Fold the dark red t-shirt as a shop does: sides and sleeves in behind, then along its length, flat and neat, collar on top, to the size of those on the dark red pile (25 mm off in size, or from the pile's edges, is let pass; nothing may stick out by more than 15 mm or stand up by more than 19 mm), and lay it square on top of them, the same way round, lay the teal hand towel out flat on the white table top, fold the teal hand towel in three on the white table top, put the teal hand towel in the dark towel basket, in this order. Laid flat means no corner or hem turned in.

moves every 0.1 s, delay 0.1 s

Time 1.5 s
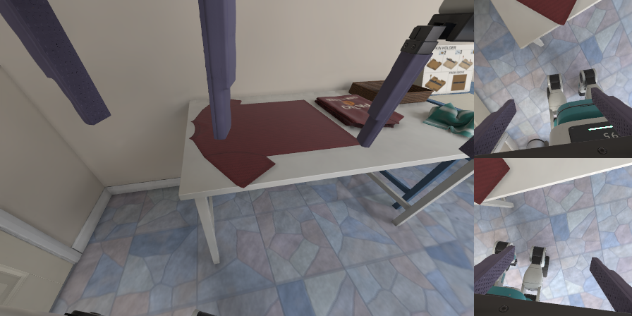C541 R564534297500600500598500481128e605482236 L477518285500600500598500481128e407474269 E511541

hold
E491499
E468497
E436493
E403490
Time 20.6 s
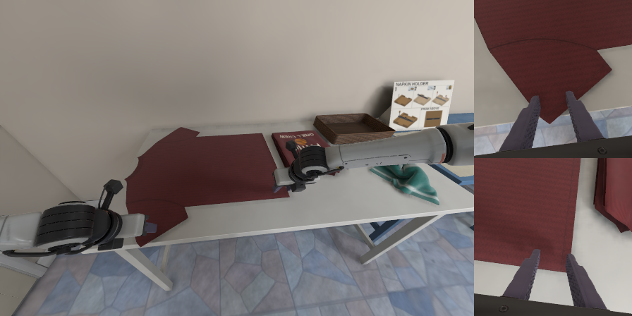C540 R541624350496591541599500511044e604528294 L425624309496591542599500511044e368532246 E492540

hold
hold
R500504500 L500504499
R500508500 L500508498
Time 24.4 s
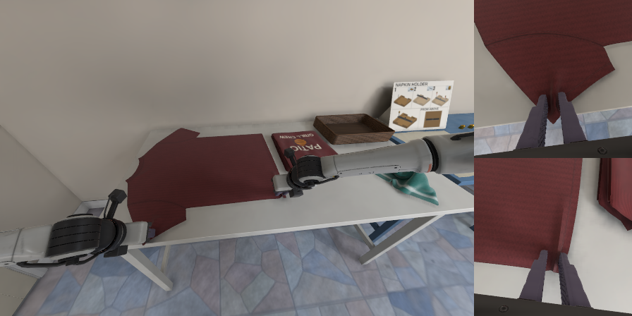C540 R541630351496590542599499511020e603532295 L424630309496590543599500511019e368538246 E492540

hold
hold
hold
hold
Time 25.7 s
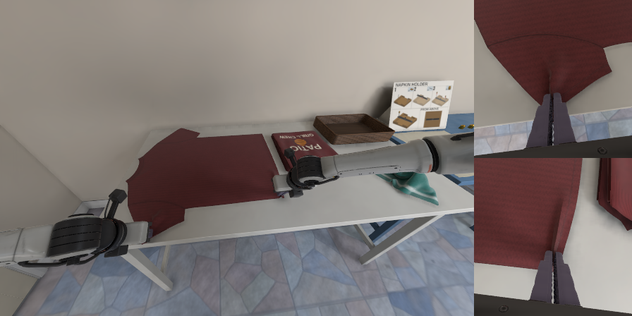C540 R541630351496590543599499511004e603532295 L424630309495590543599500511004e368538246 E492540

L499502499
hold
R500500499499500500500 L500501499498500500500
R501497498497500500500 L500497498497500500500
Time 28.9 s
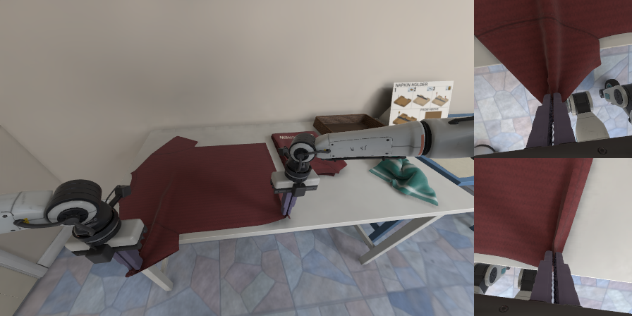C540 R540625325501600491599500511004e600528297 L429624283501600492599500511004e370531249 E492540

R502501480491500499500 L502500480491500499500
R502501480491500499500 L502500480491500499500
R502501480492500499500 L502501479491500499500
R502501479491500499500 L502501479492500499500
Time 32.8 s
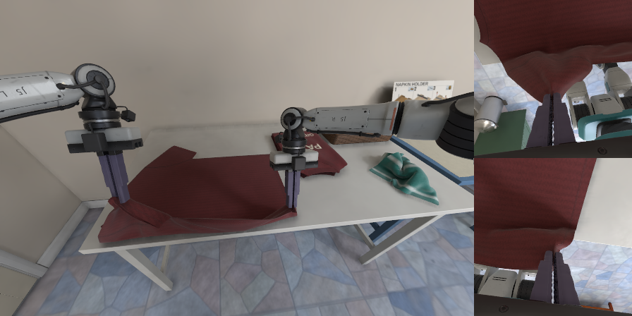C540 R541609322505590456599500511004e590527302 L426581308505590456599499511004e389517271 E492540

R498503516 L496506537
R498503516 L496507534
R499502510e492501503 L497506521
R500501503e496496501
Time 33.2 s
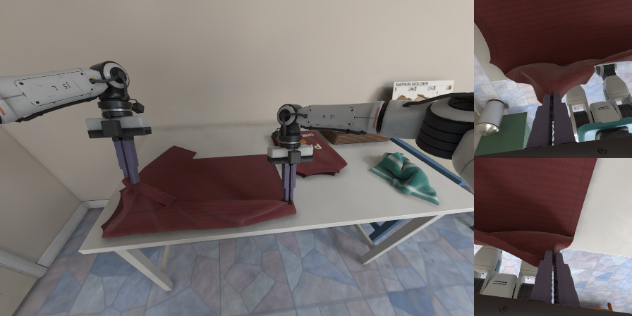C540 R540610329505590456599500511004e584529304 L425583324506589456599499511004e403521281 E492540

Re500496499
hold
hold
hold
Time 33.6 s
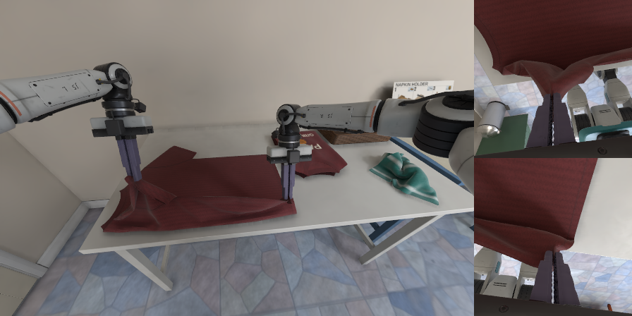C540 R540610330505590457599500511004e583528305 L424584326505590456599500511004e404522282 E492540

hold
hold
hold
hold
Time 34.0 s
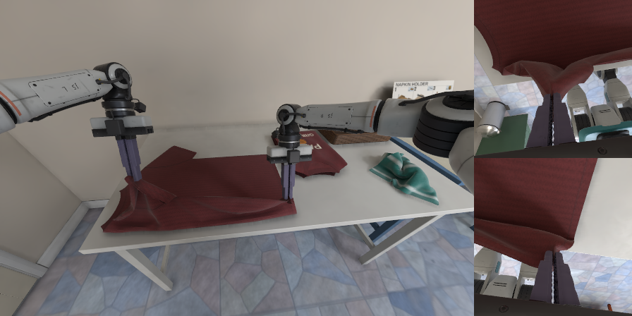C540 R540610330505590457599500511004e583528305 L424584326505590456599500511004e404522282 E492540

R500500499 L500500499 B501500500
R500500497 L501500497 B502500500
R500500497 L501500496 B503500500
R501500496 L500499495 B505500499
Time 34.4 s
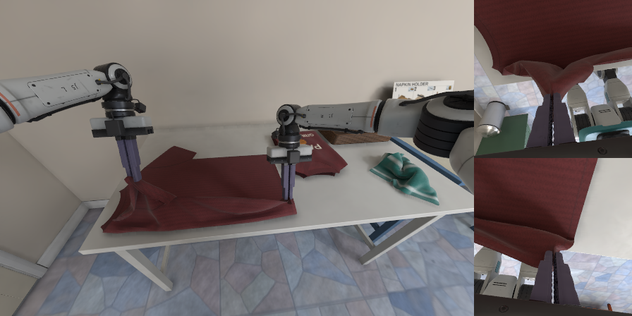C540 R540610329505590456599500511004e584528304 L424584325505590456599500511004e404521282 E492540

R501500494 L500499495 B506500499
R501500493 L501500494 B507500499
R501500492 L501500492 B508500499
R500500491 L500500490 B509500499
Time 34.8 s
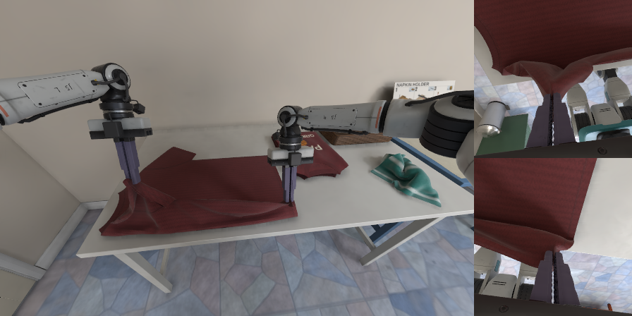C540 R540610327505590457599500511004e586527304 L425584323505590456599500511004e401521280 E492540

R500500491 L500500489 B510500500
R501499490500499500500 L500500488 B511500499
R501499488 L501500488 B511500499
R501500487 L502500487 B512500499
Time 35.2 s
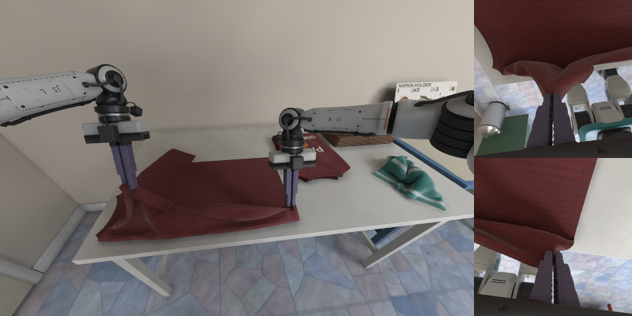C540 R540610323505590457599500511004e589527302 L425584318505590457599500511004e396520277 E492540

R502500487 L502500486500499500500 B513500499
R502500486499500500500 L501500485 B514500498
R502500485 L501500484e490495491 B515500498
R501500485 L501499484 B515500499
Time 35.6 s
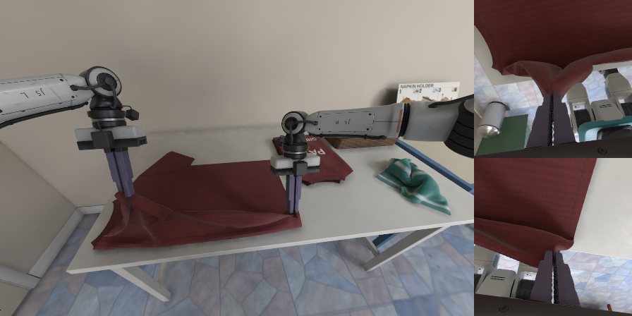C540 R541610317505590457599500512004e593526300 L426584312505590457599500512004e391519273 E492540

R501500485 L501499483 B516500499
R501500484 L501500483 B516500499
R501500484 L502500483 B516500498
R502500483 L502500482499499500500 B516500498
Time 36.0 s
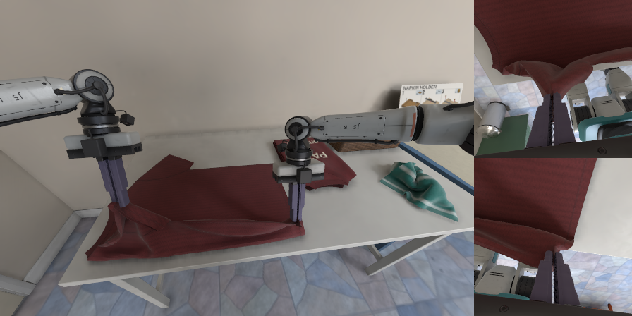C540 R542610310505590456599500512004e596526298 L426584304505590457599500512004e386518268 E492540

R502500483500499500500 L501500482 B517500499
R501500484e505496496 L501500482 B517500499
R501500484 L501500483 B517500498
R502500484 L502499483 B516500498
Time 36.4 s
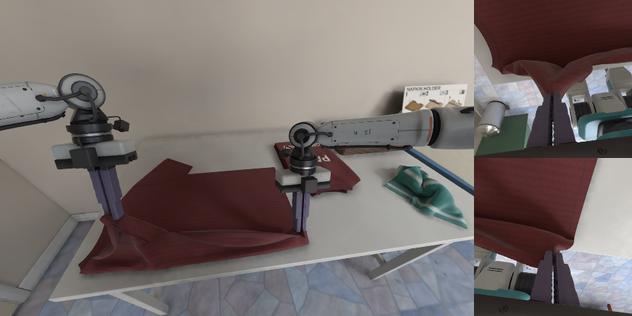C540 R542610302506590457599500513004e600525296 L427584296505590456599500513004e382518263 E492540

R502500484 L502499483 B516500499
R501500484 L501500483e493496489 B516500499
R501500485 L501500483500499500500e493497489 B515500498
R501500485 L502500484 B515500498
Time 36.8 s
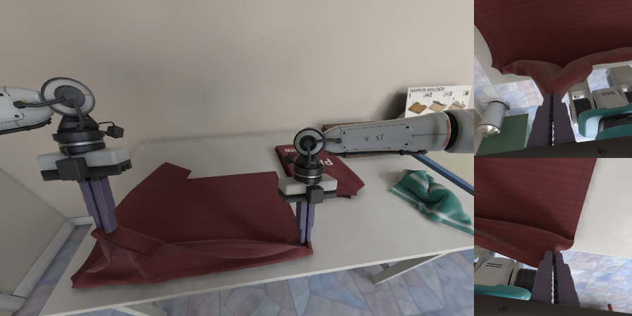C540 R543610295506590457599500513004e603524294 L427584289505590457599500513004e378517259 E492540

R501499486500499500500 L501500485 B514500499
R501500487 L501500486 B513500499
R501500488 L501500486 B513500499
R501500488 L501499487 B512500499
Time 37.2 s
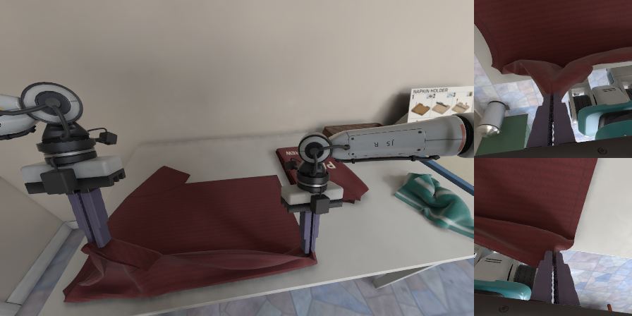C540 R543610289506590457599500514004e605524292 L428584282506590457599500514004e375518254 E492540

R501500489 L501500488 B511500499
R501500489e501497498 L501500489 B510500499
R501500490 L501500490 B510500499
R501500492 L501500491 B509500499
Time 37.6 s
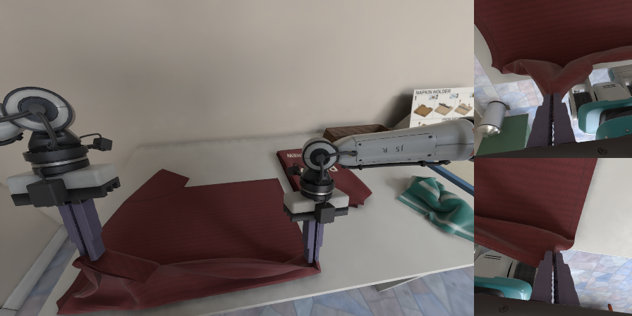C540 R544610284506590457599500514004e607524291 L429584276506590457599500513004e373518251 E492540

R501500494 L501500492 B507500499
R501500494 L500499493500499500500 B506500499
R500499495500499500500 L499499494 B505500500
R500500497 L500500496 B504500500
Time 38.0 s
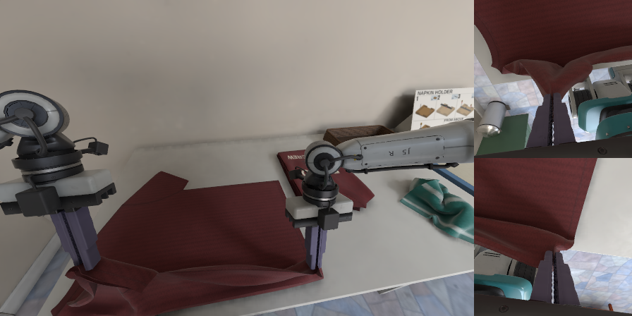C540 R544610281506590457599500514004e608524290 L429584273506590457599500514004e372519249 E492540

R500500498 L500500497
B501500500
L500500499
hold
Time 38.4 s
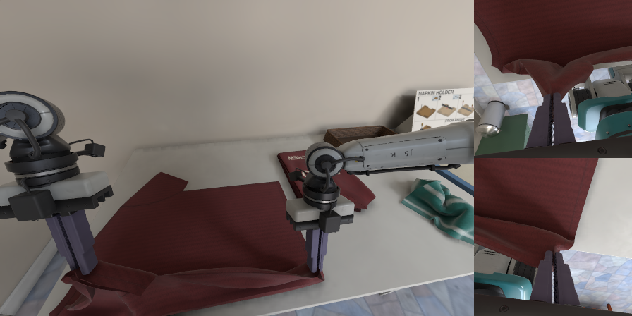C540 R544610280506590457599500514004e608524290 L429584271506590457599500514004e371519248 E492540

R500500500
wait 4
E501500
E507513
E519536
E530556
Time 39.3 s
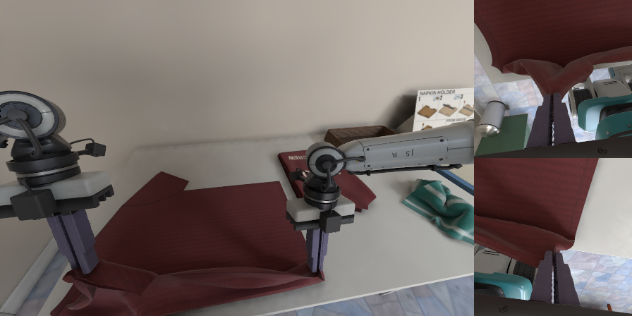C541 R545610279506590457599500514004e609524289 L429584272506590457599500514004e371519249 E492541

E531558
E522540
hold
hold
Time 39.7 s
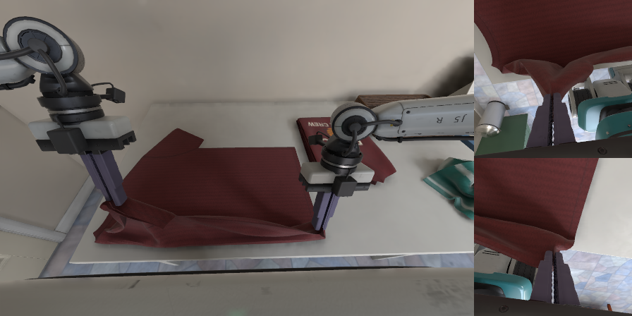C554 R550605277501590456600500502004e615519279 L435579283501590456600500502004e375514267 E499553

hold
hold
hold
hold
R500503505497500500500 L500504511498500500500
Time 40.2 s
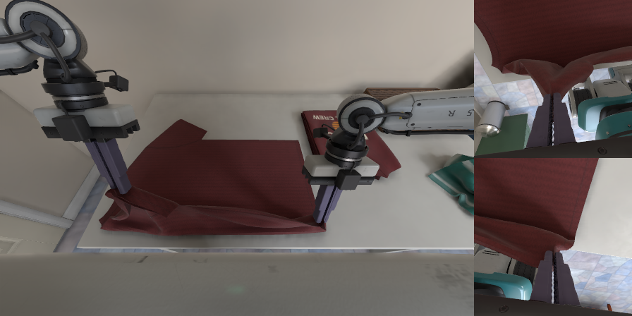C555 R551605276500590456600500500004e616519277 L435579284500590456600500500004e375514269 E500555

R501505510495500500500 L499509522496500500500
R500506511494500500500 L499513526494500500500
R500506510494500500500 L500514524495500500500
R500506508494500500500 L500515522496500500500
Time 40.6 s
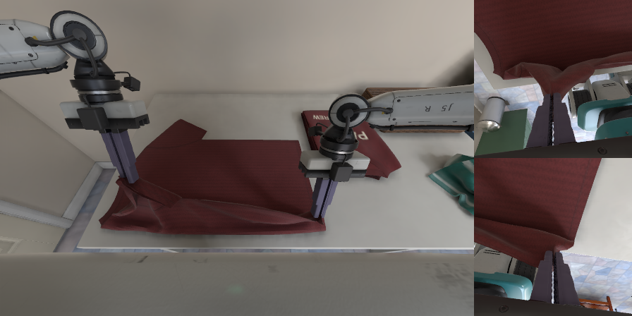C555 R551607280500586449600500501004e613520280 L435583293501586450600500501004e379516275 E500555

R500507508495500500500 L500517521496501501500
R500508507495500500500 L500518521496501501500
R500508507494500500500 L500519520496500500500e517509517
R500507507494500500500 L500520518496500500500e517508515
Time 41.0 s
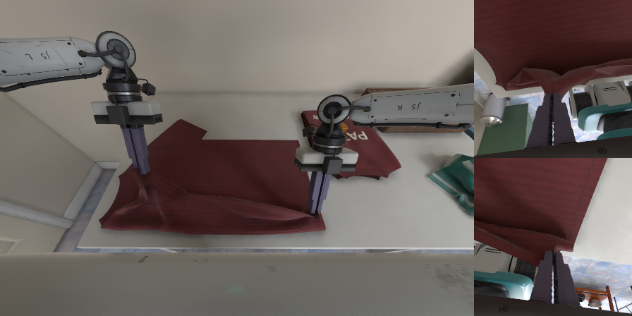C555 R551610283500581442600500501004e609524285 L435590303500583444600500500004e386520283 E500555

R500508507495500499500 L500521516496500500500
R500508506495500499500 L500522515496500500500
R500508505494500500500 L500523514496500500500
R500509505494500500500 L500524513495500500500
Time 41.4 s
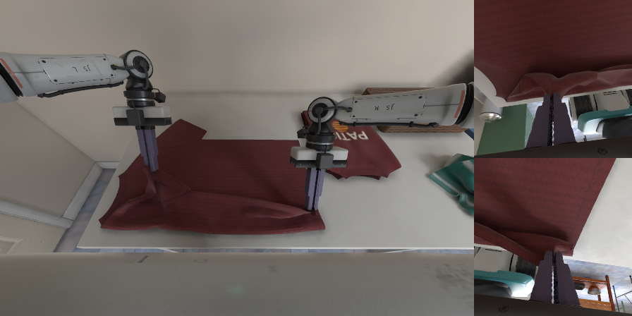C555 R551613286501576435600500501004e604528289 L435600310500578438600500500004e394525290 E500555

R500510505494500500500 L500524511495500500500
R500510504494500500500 L500525510496500501500
R500509503495500500500 L500525508496500501500
R500509503495500500500 L500526507496500500500
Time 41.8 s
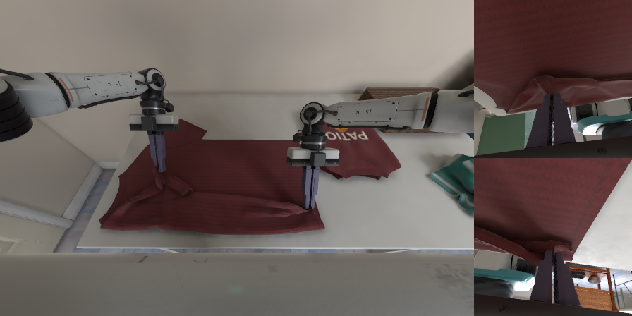C555 R551617288500569428600500500004e600533293 L435611314500573432600500501004e404534296 E500555

R501509503495500500500 L500525505496500500500
R500506502497500500500e491505505 L500515502
hold
hold
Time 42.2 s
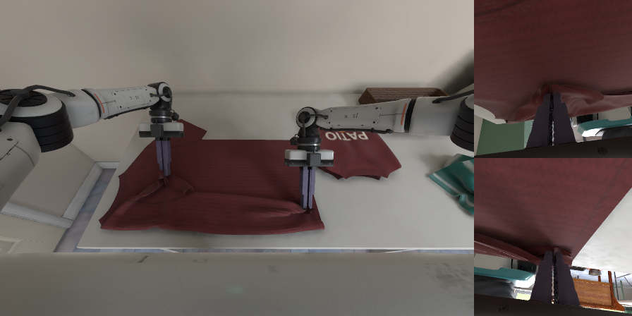C555 R551621289500564423600501500004e595538295 L435619316500569428600500501004e413543299 E500555

hold
L500500501
hold
hold
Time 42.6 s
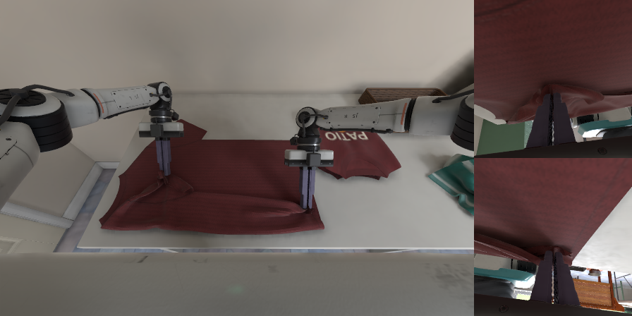C555 R551621289500565424600500500004e595537295 L435619316500570428600500501004e413543299 E500555

R500495500501500500500 L500485496501501500500
R500490499503500500500 L499471493502501500500
R500488498504500500500 L498466490503500500500e475471492
R500488497503500500500 L499468488502499500500
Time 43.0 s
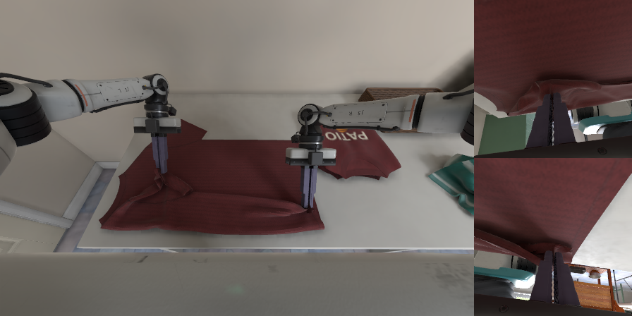C555 R551618289500567426600500500004e597535294 L435611314500572430600500500004e407538298 E500555

R500489497503500500500 L499470486502499500500
R500489496503500499500 L499472484502500500500
R500489495504500500500 L499473481503500500500
R500489494505500500500 L499473478503500500500
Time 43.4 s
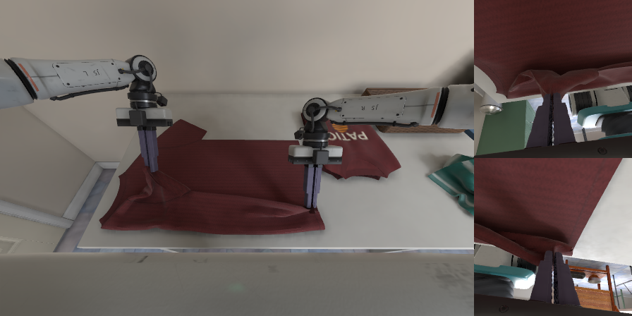C555 R551613287500571429600500500004e601531292 L434598307500575434600501500004e397527292 E500555

R501489490505500500500 L498473474502500499500
R501488488506500500500 L498474471502500500500e478483479
R501489486506500500500 L498476468502500500500
R501491485505500500500e512487488 L499479467502500500500
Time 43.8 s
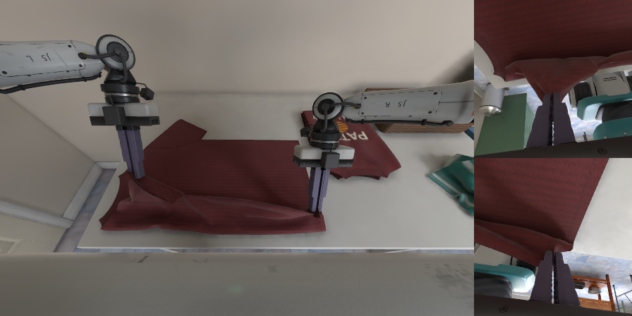C555 R551608283500577437600500501004e607526287 L434586296500578438600500500004e386520283 E500555

R501494485505500500500 L498485467502500500500
R501496485505500500500 L498491468502500500500
R501498484504500500500 L499496469
R501500483503500500500 L499499469500500500500e487501483
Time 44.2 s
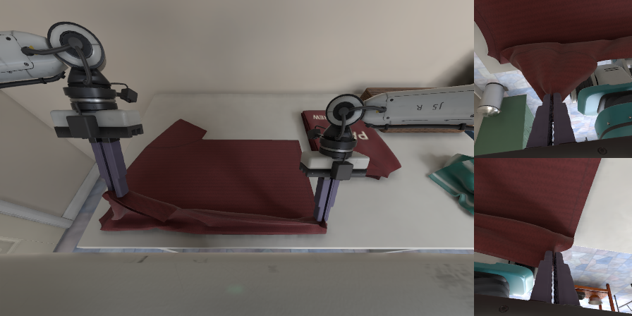C555 R552605276500582443600501501004e612521282 L433580281500581442600500500004e377517273 E500555

R501502482503500499500 L499501469e488500483
R501503482504500499500 L499502470e489502484
R501503483504500500500 L499503471e490504485
R500504483503501500500 L500504472
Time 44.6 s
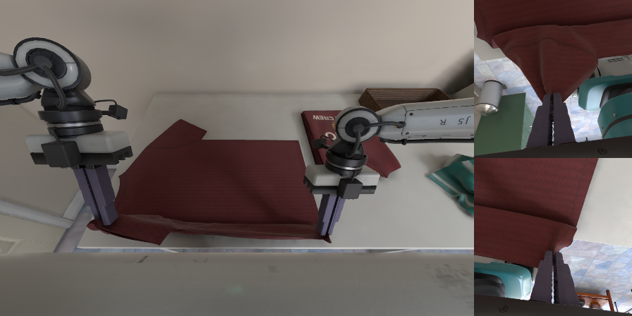C555 R552606268501585448600500501004e616521278 L433581267500581442600500500004e372518265 E500555

R500505483502500500500 L500505474
R500507484 L500507476499500500500
R500509485501500500500 L500511476
R500512485502500500500 L500514477499500500500
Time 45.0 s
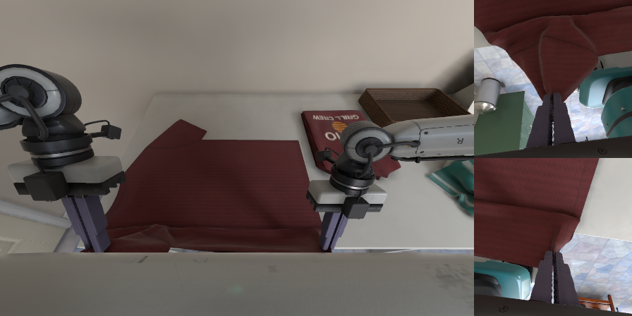C555 R552609261500587451600500501004e619522275 L433584256500581441600500500004e368520259 E500555

R500514485502500500500 L500516479
R500514487e505516496 L500516482499500500500
R500509492 L500510489
hold
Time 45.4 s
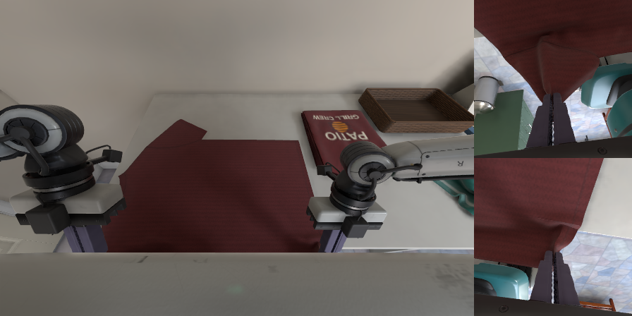C555 R552615255500588452600500500004e620526273 L433591247500580440600500500004e366524256 E500555

R500500500501500500500
hold
hold
hold
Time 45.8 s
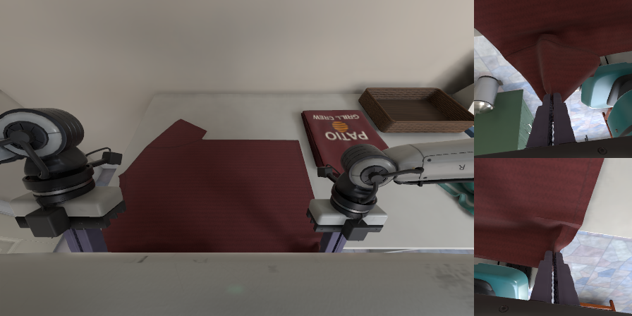C555 R552615255500588453600500500004e621527273 L433591247500580440600500500004e366525255 E500555

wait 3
R501497504497500500500 L500496508e502494504
R501494508495500500500 L500492517e504492508
R500493509494500500500 L500492520e506492510
R499494509494500500500 L500494520
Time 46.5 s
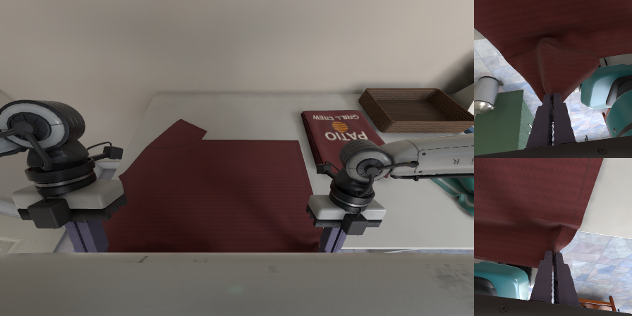C555 R553614256500586450600500500004e620527274 L433589250500580440600500500004e367523257 E500555

R500495509494500499500 L500496521
R500497509494500499500 L500498522
R500498509493500500500 L500500523498500500500
R500499509493500500500 L500501524497500500500
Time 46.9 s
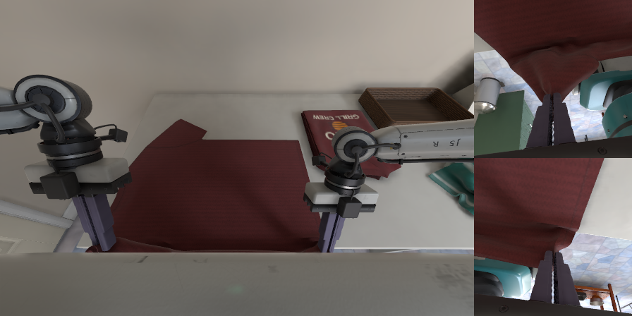C555 R552611260501581442600500500004e617527277 L433587260500580440600500500004e369521262 E500555

R500499510493500500500 L500502524497500500500
R500499510493500500500 L500504524497500500500
R500499510493500500500 L500505525497500500500
R501500510493500500500 L500506525496501500500e514499519
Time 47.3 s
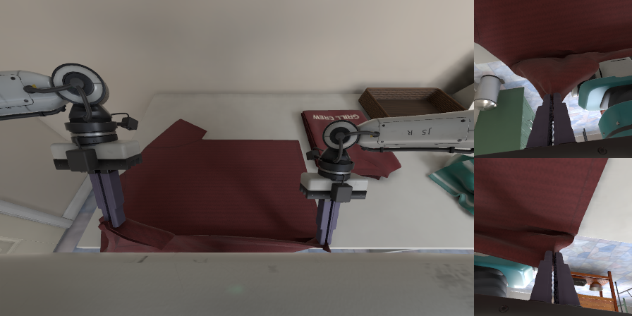C555 R552611265500574433600500500004e614529281 L433588270501577436600500501004e374521269 E500555

R500501510493500500500 L500508524497501500500
R500502510493500500500 L500510523497500501500
R500503509493500500500 L500513522497500501500
R500504509494500500500 L500515521497500500500
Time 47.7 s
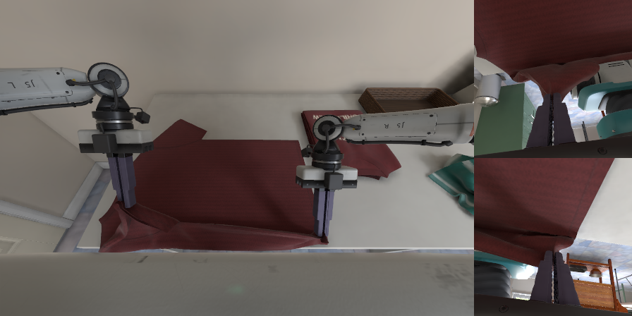C555 R552611269500566425600500500004e609532285 L433591281500572431600500500004e380522278 E500555

R500505508494500499500 L500517520497500500500
R500506507494500499500 L500517518497500500500
R500506506494500500500 L499517516497500500500
R500505506496500500500e491505506 L500517515497500500500
